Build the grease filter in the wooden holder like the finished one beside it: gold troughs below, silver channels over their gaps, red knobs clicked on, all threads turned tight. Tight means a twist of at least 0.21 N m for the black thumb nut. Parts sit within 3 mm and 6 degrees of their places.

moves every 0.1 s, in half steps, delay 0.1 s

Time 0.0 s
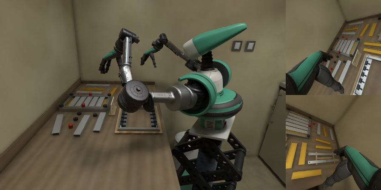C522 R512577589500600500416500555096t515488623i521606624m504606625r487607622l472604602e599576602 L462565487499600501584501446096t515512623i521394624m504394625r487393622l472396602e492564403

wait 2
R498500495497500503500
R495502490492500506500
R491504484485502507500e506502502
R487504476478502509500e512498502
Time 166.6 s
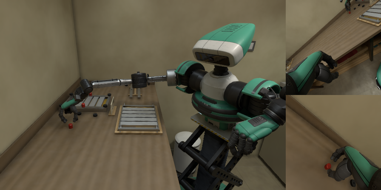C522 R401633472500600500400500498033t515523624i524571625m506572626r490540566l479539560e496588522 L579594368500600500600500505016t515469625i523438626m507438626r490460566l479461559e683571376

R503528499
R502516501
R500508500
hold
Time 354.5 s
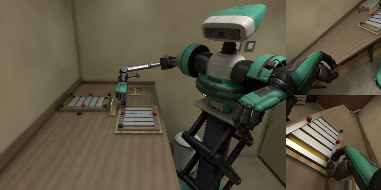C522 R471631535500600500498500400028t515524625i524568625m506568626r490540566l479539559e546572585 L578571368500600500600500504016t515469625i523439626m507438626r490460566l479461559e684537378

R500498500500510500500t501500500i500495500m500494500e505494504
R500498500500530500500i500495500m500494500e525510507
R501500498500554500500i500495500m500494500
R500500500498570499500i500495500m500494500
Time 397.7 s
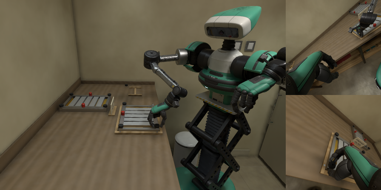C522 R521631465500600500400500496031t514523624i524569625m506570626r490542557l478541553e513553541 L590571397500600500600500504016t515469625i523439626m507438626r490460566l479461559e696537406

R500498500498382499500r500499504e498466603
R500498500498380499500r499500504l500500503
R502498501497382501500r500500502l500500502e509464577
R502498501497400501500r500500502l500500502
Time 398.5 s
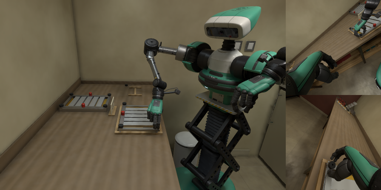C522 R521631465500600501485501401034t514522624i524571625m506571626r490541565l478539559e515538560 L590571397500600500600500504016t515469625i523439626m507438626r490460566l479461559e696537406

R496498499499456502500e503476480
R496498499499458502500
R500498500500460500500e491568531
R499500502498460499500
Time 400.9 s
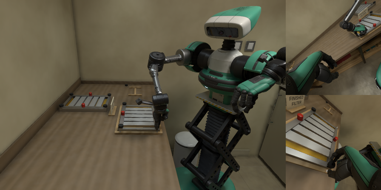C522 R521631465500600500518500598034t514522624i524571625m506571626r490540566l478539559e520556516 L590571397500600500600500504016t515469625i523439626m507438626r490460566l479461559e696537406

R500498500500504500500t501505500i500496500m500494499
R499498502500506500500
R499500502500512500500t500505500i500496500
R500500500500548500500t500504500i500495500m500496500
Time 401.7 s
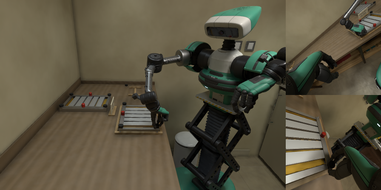C522 R521631465499600500580500560023t515527624i524564626m507565626r490540566l478539559e517559524 L590571397500600500600500504016t515469625i523439626m507438626r490460566l479461559e696537406

R498498499499616497500t502518495i499495498m499493497r500500497l501500497e475506585
R500498500498616499500t502517495i499493498m499491496
R500498500500616500500r500500497e484494609
R503498499499616497500t501510498i499495499m500493498r500500497l500500498
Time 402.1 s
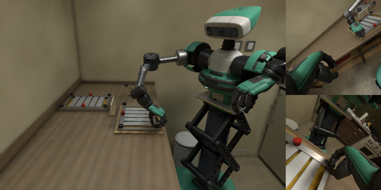C522 R521631465499600501598501483019t515530624i524564625m506565625r490540563l479540556e513560543 L590571397500600500600500504016t515469625i523439626m507438626r490460566l479461559e696537406

R501496498498616499500l500500498e498482603
R501498498498614499500r500500497l500501498
R501498498500612500500t500512496m500493497r500500497l501501498e506452570
R501498498499594497500t500514496i499494498m500492497l500501498
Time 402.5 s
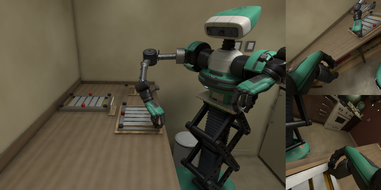C522 R521631465499600501555502417020t515529624i524564625m506565625r490540560l479540554e514554561 L590571397500600500600500504016t515469625i523439626m507438626r490460566l479461559e696537406

R501498498498574499500t501516495r500501498l500501498e504446518
R501498498498562499500i499494498m499491496r500501498e504458508
R501498498499560497500l500501498e503476510
R501498498501562498500t501514496i499496499m499493497r500501499
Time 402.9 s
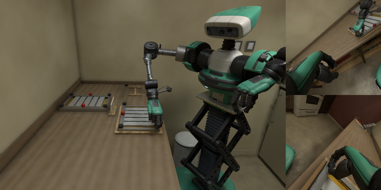C522 R521631465500600500505500400019t514529624i524563625m506564625r490541557l478542551e514546564 L590571397500600500600500504016t515469625i523439626m507438626r490460566l479461559e696537406

R501498498500562500500t502516496i499495499m500492497
R501498498500564500500t502517495i499494498r499501499
R500498500500574500500m500491496r499501499
R498498499502594501500r499502499
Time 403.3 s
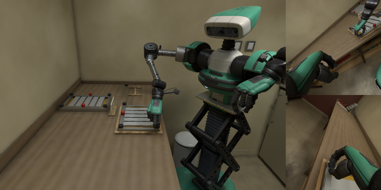C522 R521631465500600500465500406019t514530624i524563625m506565625r490542556l478542551e514551566 L590571397500600500600500504016t515469625i523439626m507438626r490460566l479461559e696537406

R499500497500610500500t503516495e490536442
R499498497500618500500
R498498499502618501500
R498500499502618501500e502538395
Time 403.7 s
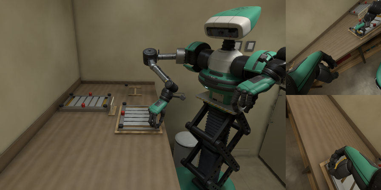C522 R521631465501600499409500459019t514530624i524563625m506565625r490543556l478542551e513559552 L590571397500600500600500504016t515469625i523438626m507438626r490460566l479461559e696537406

R498500499502618501500
R498500499504618499500e517532400
R500500500504592499500e516512423
R500498500504548499500
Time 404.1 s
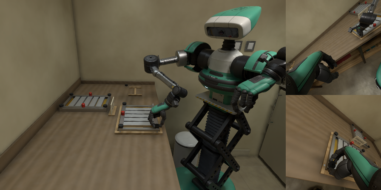C522 R521631465500600499406500534019t514529624i524563625m506565625r490543556l478542551e515564533 L590571397500600500600500504016t515469625i523438626m507438626r490460566l479461559e696537406

hold
hold
Rt503512497i499496499m500493498
R499498502500498500500t501504499i500499499m500498499
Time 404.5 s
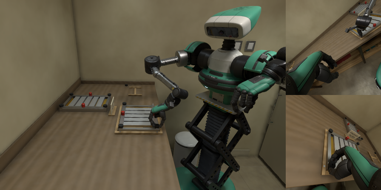C522 R521631465500600500408500540019t514529624i524563625m506565625r490543556l478542551e516564532 L590571397500600500600500504016t515469625i523439626m507438626r490460566l479461559e696537406

R499498502500494500500t500499500i500501500m500501500
R499500502500486500500i500501500m500501500
R500500500500452500500t500499500i500502500m500502500e490476528
R502500501500412500500t500498500i500503500m500503500
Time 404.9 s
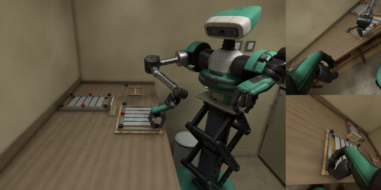C522 R521631464500600499403500525023t514527624i524564625m506566625r490543556l478542551e515562535 L590571397500600500600500504016t515469625i523439626m507438626r490460566l479461559e696537406

R501498503500390500500t500495500i500505500m500505500r500499501l500499501e485460586
R501498504500384500500t500495500i500505501r500499502
R501498503499384502500r500498506l500499504e497464601
R503500503499384502500t501499500i500502500r500499504l501497505
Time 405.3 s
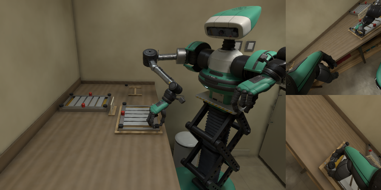C522 R521631465500600501414500449033t514522624i524570625m506571625r490542558l478541552e513554553 L590571397500600500600500504016t515469625i523439626m507438626r490460566l479461559e696537406

R502500501498386499500r500498507l501498506e509464577
R502498501499390497500i500501500r500499505l501499504
R500498500498412499500l500501503e507450517
R498498499498436499500r500500502l500500502
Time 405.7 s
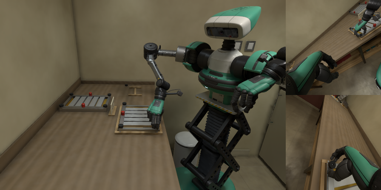C522 R521631465500600501472501404034t515522624i524571625m506571625r490540565l478539558e514546564 L590571397500600500600500504016t515469625i523439626m507438626r490460566l479461559e696537406

R498498499498448499500
R500498500498452499500
R498500499498454499500e498484487
R498500499499452502500e497526503
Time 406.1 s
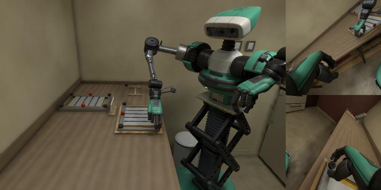C522 R521631465500600500507500400034t515522624i524571625m506571625r490540566l478539559e515539561 L590571397500600500600500504016t515469625i523439626m507438626r490460566l479461559e696537406

R498498499499448502500e495562520
R499500502500446500500e496576518
R499498502500444500500e497568501
R500500500500426500500
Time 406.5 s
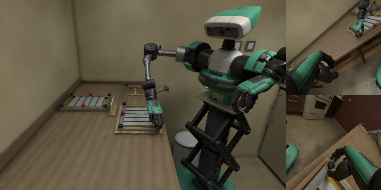C522 R521631465500600501543501410034t515522624i524571625m506571625r490540566l478539559e514552563 L590571397500600500600500504016t515469625i523439626m507438626r490460566l479461559e696537406

R500500500500402500500
R501500498498388499500
R501500498498384499500e498520402
R501500498499384502500
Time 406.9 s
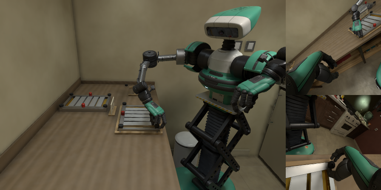C522 R521631465500600499592499462034t515522624i524571625m506571625r490540566l478539559e513560549 L590571397500600500600500504016t515469625i523439626m507438626r490460566l479461559e696537406

R500502500501384503500e512502392
R502502501501384503500
R499500502501384503500e523484402
R499500502501384503500
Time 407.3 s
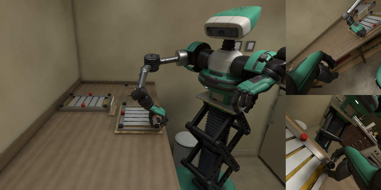C522 R521631465501600499586499551034t515522624i524571625m506571625r490540566l478539559e516560528 L590571397500600500600500504016t515469625i523439626m507438626r490460566l479461559e696537406

R497500501501384504500e524476430
R498502499501384504500
R498500499501388504500e517474463
R497500501501422504500
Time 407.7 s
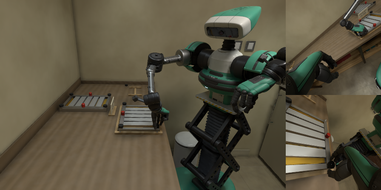C522 R521631465501600500533500594034t515522624i524571625m506571625r490540566l478539559e520556517 L590571397500600500600500504016t515469625i523439626m507438626r490460566l479461559e696537406

R497500501501464503500
R497500501
hold
R498500499499500502500
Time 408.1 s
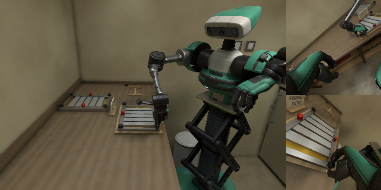C522 R521631465501600500517499598034t515522624i524571625m506571625r490540566l478539559e521555516 L590571397500600500600500504016t515469625i523439626m507438626r490460566l479461559e696537406

hold
Rt500505500i500495500m500496500
R499498502500504500500
R499500502500506500500t500505500i500494500m500495500
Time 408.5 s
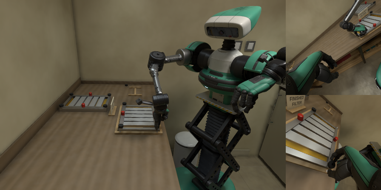C522 R521631465500600500518500598028t515525624i524568626m506568625r490540566l478539559e521555516 L590571397500600500600500504016t515469625i523439626m507438626r490460566l479461559e696537406

R499500502500506500500t500504500i499494500m500495500
R500500500500522500500t500499500i500494500m500495500
R500498500500562500500t500499500i500494500m500495500e494510513
R500500500500596500500t500503499i500498499m500499499
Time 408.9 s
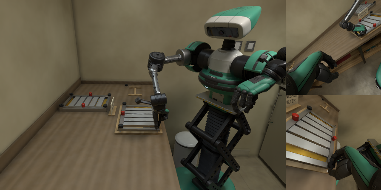C522 R521631465500600500538500593023t515526625i525563626m506564626r490540566l478539559e520556517 L590571397500600500600500504016t515469625i523439626m507438626r490460566l479461559e696537406

R500500500500612500500t501510498i499496498m500497498r500500499l501501499e482516547
R500498500499614497500t501516496i498493497m500494497r500500497l501501497
R501498498499614497500t502518495i498491497m500492497e476508576
R501498498500614500500r500500497
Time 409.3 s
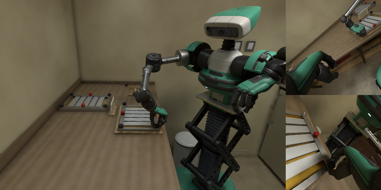C522 R521631465500600500596500527019t515529624i524562625m507564625r490540563l479540557e516559529 L590571397500600500600500504016t515469625i523439626m507438626r490460566l479461559e696537406

R500496500500616500500m499491497r500500497l501500498e479496597
R500496500500616500500l501500498
R500496500499614497500r500500497l500500498e493486606
R498496499498614499500r500501497l500500498
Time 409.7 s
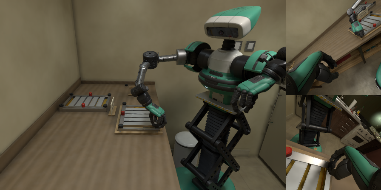C522 R521631465500600501590501457019t515529624i524562625m506564625r490540561l479540555e513558549 L590571397500600500600500504016t515469625i523439626m507438626r490460566l479461559e696537406

R498496499500616500500
R501496498500606500500r500501497l500501498e506450563
R501496498498584499500
R500496500498566499500e504442512
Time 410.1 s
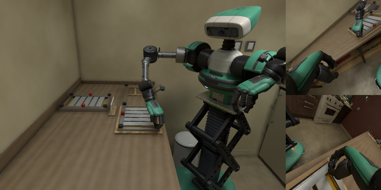C522 R521631465500600501539501408019t515529624i524562625m506564625r490541557l478541552e514550562 L590571397500600500600500504016t515469625i523438626m507438626r490460566l479461559e696537406

R500498500500560500500t501516495r500501499l500501499e504450506
R502498501500558500500e504478508
R502496501501560498500e502516518
R500498500501562498500r500501499
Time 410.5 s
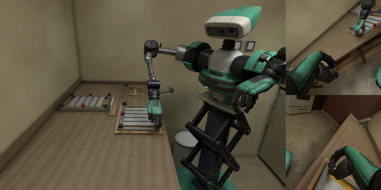C522 R521631465500600500498500400019t513529624i524562625m506564625r490542557l478541551e514546565 L590571397500600500600500504016t515469625i523439626m507438626r490460566l479461559e696537406

R500498500500564500500
R500498500502576501500
R499498502502596501500
R499498502500612500500e492536444
